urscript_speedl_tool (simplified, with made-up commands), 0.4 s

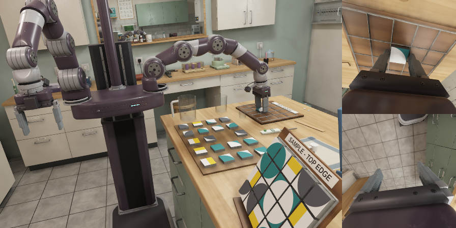R -444 283 722, 0 100 0, 97 0 22, 94. L 454 482 1247, 8 100 2, -24 0 97, 54. Base. Camera 515, -3 35 93, 100 9 0

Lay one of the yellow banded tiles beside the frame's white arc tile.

right: speedl(in_tool([0.000, 0.000, 0.000, 0.00, 0.00, 0.00]), a=5)
right: rq_move(0)
left: speedl(in_tool([0.091, -0.076, -0.056, 0.07, 0.02, 0.63]), a=5)
left: rq_move(108)
set_base([0.000, 0.000, 0.000])
